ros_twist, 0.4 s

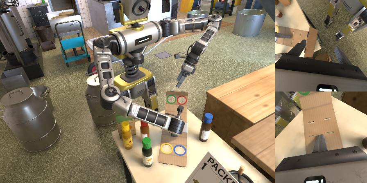R 441 -88 18, -42 50 -76, 76 65 1, 0. L 295 96 146, -19 -41 -89, -62 76 -22, 96. Base. Camera 819 -569 696, -66 47 -59, 62 79 -7

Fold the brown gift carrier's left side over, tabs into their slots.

right_twist: {linear: {x: 0.000, y: 0.000, z: 0.000}, angular: {x: 0.00, y: 0.00, z: 0.00}}
right_gripper: {position: 0.000}
left_twist: {linear: {x: -0.015, y: 0.017, z: -0.085}, angular: {x: -0.35, y: -0.29, z: 0.00}}
left_gripper: {position: 0.099}
cmd_vel: {linear: {x: 0.000, y: 0.000}, angular: {z: 0.000}}
